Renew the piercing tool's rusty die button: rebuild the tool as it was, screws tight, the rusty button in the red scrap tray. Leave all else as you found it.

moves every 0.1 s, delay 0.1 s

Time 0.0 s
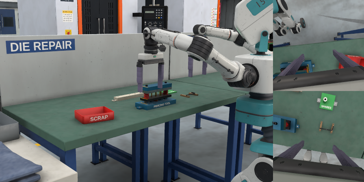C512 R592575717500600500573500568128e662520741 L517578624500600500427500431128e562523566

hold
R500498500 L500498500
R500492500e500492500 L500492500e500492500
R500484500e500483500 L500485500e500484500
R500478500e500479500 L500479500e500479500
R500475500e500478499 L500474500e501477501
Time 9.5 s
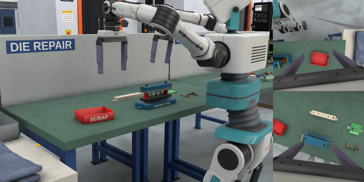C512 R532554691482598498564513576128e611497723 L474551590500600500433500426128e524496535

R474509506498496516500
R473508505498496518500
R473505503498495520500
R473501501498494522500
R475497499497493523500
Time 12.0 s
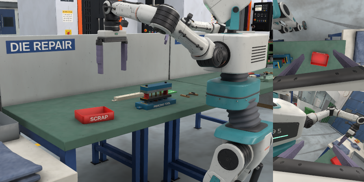C512 R555530646481545413404472507128e633509741 L474551590500600500433500426128e524496535

R520548542531494494500e500492497
R516541548531497493500e500492497
R513533551530499494500e500492497
R510525551527501495500e500492497
R508518550525503495500e500493497
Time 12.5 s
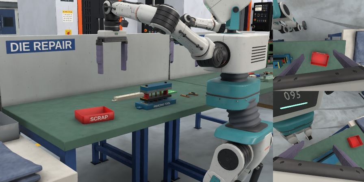C512 R565553671494587451402486487128e634505740 L474551590500600500433500426128e524496535

R507512547523504496500e499494497
R506507543521504496500e499495498
R505503538518504497500e499495498
R503501532515504498500e500496498
R503500526512504499500e500497498
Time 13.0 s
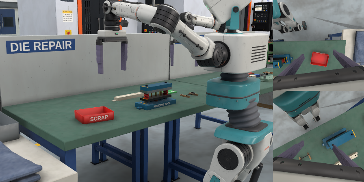C512 R568558695499599488400498492128e634503739 L474551590500600500433500426128e524496535

R503499519509503499500e500498499
R502499512506502499500
R501499506
hold
R500500500
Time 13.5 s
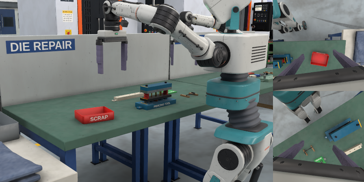C512 R569557703500600500400500496128e635502739 L474551590500600500433500426128e524496535

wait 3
L500500499
L500501498501501500500
L500502496502502500500
L501503494502504499500e502506493
L501504494503505499500e503506493
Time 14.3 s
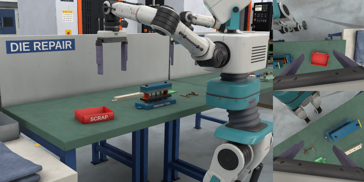C512 R569557703500600500400500496128e635502739 L474551589500600501432501427128e524498534

L501505494504505499500e503510491
L502507493504507499500e503513489
L502509494505508499500e502515489
L502510496506510499500e502518489
L503512498506512499500e501520490
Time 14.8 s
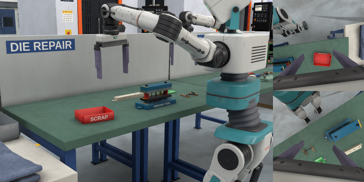C512 R569557703500600500400500496128e635502739 L475555585503600509424508436128e526504528

L504513501507513500500e499524491
L505514505508515500500e499525492
L506515510508517500500e497526495
L506515515508519501500e493528499
L507514520509522502500e491529502
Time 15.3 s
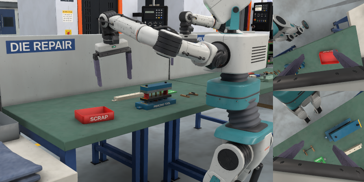C512 R569557703500600500400500496128e635502739 L477562587508597522409516461128e525518523

L508512525509524503500e489527505
L508510530509525504500
L509507535510527504500e485525513
L511504538509529506500e483521517
L513502541509530508500e482516521
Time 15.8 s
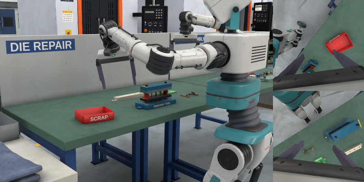C512 R569557703500600500400500496128e635501739 L482568602516593534401513510128e519533528

L515499543509531508500e482512523
L517497542508532508500e481507527
L518495541507532509500e482502528
L520494540506533510500e483495528
L521494537505533510500e484490529
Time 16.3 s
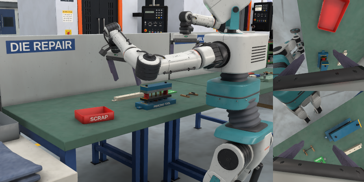C512 R569557703500600500400500496128e635501739 L491568625524590535425494566128e509539542

L521493533504532510500e486489529
Re500499500 L520493528502532510500e488485529
Re500500500 L519494524501531511500e490481527
L517493521501529511500e493480525
L514493517500527510500e495478523
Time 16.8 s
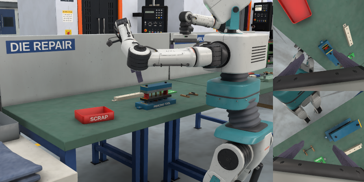C512 R569558703500600500400500496128e634502739 L502564643525594524482480596128e501531559

L512494513498525510500e498474519
L509494510498522510500e500474518
L507494507497520509500e501477516
L505494505496518508500e502477515
L503495503496516508500e503479513
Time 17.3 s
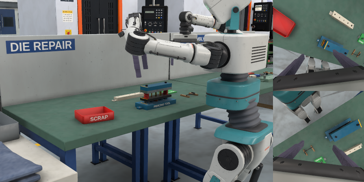C512 R569557703500600500400500496128e635502739 L508561649515598511531485594128e500517570

L501495502497514507500e504481509
L500496501497512506500e504484507
L500496500497509505500e504486506
L500497500498507504500e504487505
L500497500498505503500
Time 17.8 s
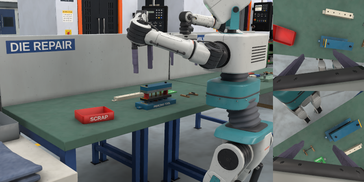C512 R569558703500600500400500496128e635502739 L509558650503600502555497583128e502507576

L499498500499503502500
hold
L500500500500501500500
hold
hold
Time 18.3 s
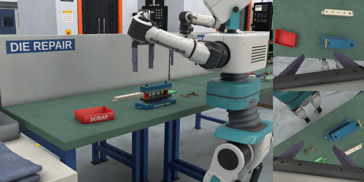C512 R569557703500600500400500496128e635501739 L509557650500600500560500580128e503505577

R496501498500505500460 L501502504500507500460
R490503496500511500460 L503505510500516500460e500499510
R481505493500516500460 L506508519500523500460e500499518
R473507490500519500500 L508511527500528500460e500502526
R466510488500520500460 L509513531500530500460
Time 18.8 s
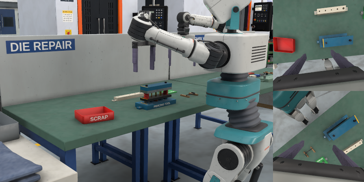C512 R565559701500600500401500512120e630501737 L511559655500600500576500565098e503505582

R463511486500521500460 L509512529500529500460
R465510487501521501460 L507509522501524500460
R470509489501519501460 L504505513501518501500
R479506492500516501460 L502502506501510501500
R488503495500513501478
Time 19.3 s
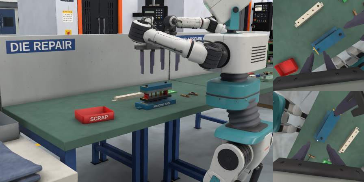C512 R546564695501600500413500549062e613500727 L515565668500600500598500521040e503508595

R494501498500507501500 L500500500
hold
R500500500500500500500
hold
hold
R500505500500501500488 L500505500500501500488
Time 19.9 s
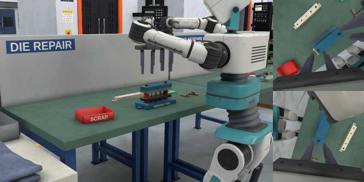C512 R543565693500600500420500560040e611501725 L515565669499600500598501518040e503508595

R500511500 L500511500500503500500
R500517500500502500500 L499517500500504500500e498505499
R500521500500504500500 L499521500500504499500e498506499
R500522500500504500500 L500522500500504499500
R499521500500503500500 L499521500500504500500
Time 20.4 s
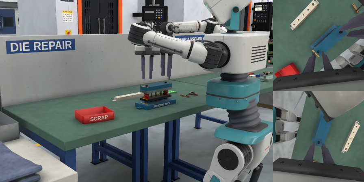C512 R543572693500600500422500563028e610503726 L515572669500600500599500513028e502511595

R499517500500502500500 L499517500500504501500
R500512500500502500500 L500512500500503500500
R500509500 L500509500
R500508500 L500507500
L500504500
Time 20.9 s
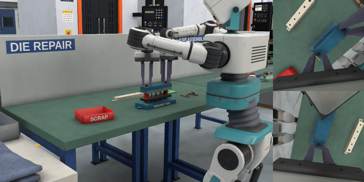C512 R543581693500600500425500566028e609507727 L514581669500600500600500507028e501515595

R500501500 L500502500
hold
R500500500500500500472 L500500500500500500472
hold
hold
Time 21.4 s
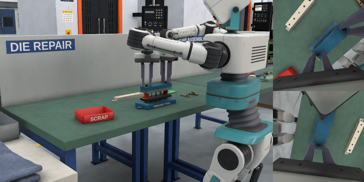C512 R543582693500600500425500566028e609507727 L514582669500600500600500507027e501516595

hold
hold
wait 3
R500500500500476500500 L501499500500477500500
R500500500500452500500 L501499500500453500500e501495500
R500500500500445500500 L501499500500445500500
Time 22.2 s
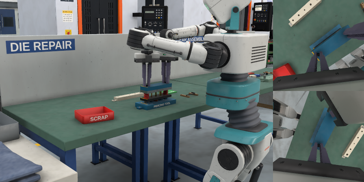C512 R543582693501600500411500545012e609508727 L514582669500600500595500531012e501516595

R500500500499445501500 L501499500500444500500e502492500
R500500500499444500500 L501499500500444500500
R500500500500444500500 L501499500500444500500e502492500
R500500500500444500500 L501499500500444500500
R500500500500444500500 L501499501500444500500
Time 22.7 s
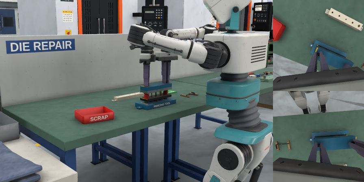C512 R542582693500600500418500443012e609513729 L514582668500600500518500598012e502512594

R500500500500444500500 L501499501500444500500e503491500
R500500500500444500500 L501499501500444500500
R500500500500445500500 L501499501500445500500
R500500500500445500500 L501499501501445500500e503491501
R500500500500444500500 L501499502501444500500
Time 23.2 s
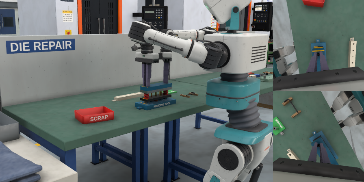C512 R542582693500600500510500401012e608517730 L514582668500600499422500563012e503508595

R500500500500444500500 L501499502501444500500
R500500500500444500500 L501499502501444500500e504490501
R500500500500444500500 L501499502500444500500
R500500500500444500500 L500499502500444500500
R500500500500444500500 L500499502501444500500e505489501
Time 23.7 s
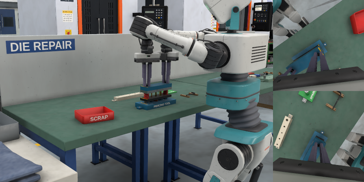C512 R542582693500600500593500462012e608520730 L514582668500600499408500461012e505503595

R500500500500444500500 L500499502501445500500
R500500500500445500500 L500499502501445500500
R500500500500445500500 L500499502501444500500e506488501
R500500500500444500500 L500499501500444500500
R500500500500444500500 L499499501500444501500
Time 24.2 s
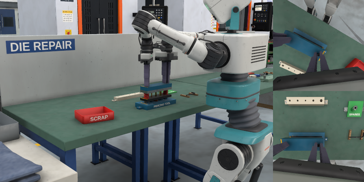C512 R543582693500600500578500563012e608522730 L515582668500600500490500401012e507498595

R500500500500444500500 L499499501500444501500e508487503
R500500500500444500500 L499499501500444500500
R500500500500446500510 L499499501501447500510e509486503
R500500500500458500500 L500499500500458500500
R500500500500472500500 L500499500500472501500
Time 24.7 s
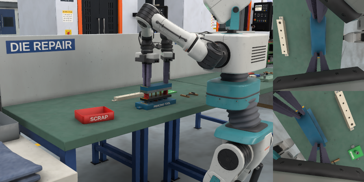C512 R543581693500600500486500599012e607524730 L514582668500600500580500440014e512491597

R500500500501486500500 L500500500500486501500
L500501500500496500500
R500500500500500500500
hold
hold
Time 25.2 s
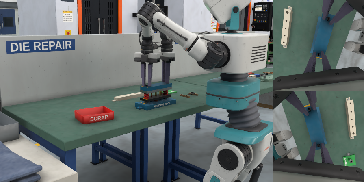C512 R543581693500600500468500595022e607524730 L514581669500600500590500456022e513489598

hold
R500500500500524500500 L500500499500524500500
R500500500500548500500e501494500 L500500499500548500500e492511496
R500500500500555500500 L500500500500555500500
R500499500500555500500 L500499500500555500500
R500500500500556500500 L500500500500556500500e493511498
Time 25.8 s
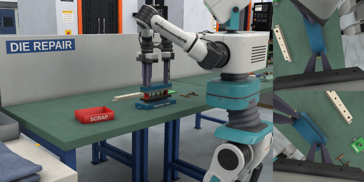C512 R543582693500600500524500597022e607523730 L514581668500600500552500414022e510493596

R500500500500556500500 L500501500500556500500
R500500500500556500500 L500500500500556500500
R500500500500556500500 L500500500500556500500e496509499
R500500500500556500500 L500500500500555500500
R500500500500556500500 L500500500500555501500
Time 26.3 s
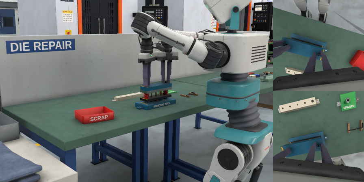C512 R543581693500600500597500525022e607521730 L514581668500600500449501414022e506500595

R500500500500555500500 L500500500500556501500e496508500
R500500500500555501500 L500500500500556500500
R500500500500556501500 L500500500500556500500e497508500
R500500500499556500500 L500501500500556500500
R500500500499556500500e501492499 L500500500500555500500
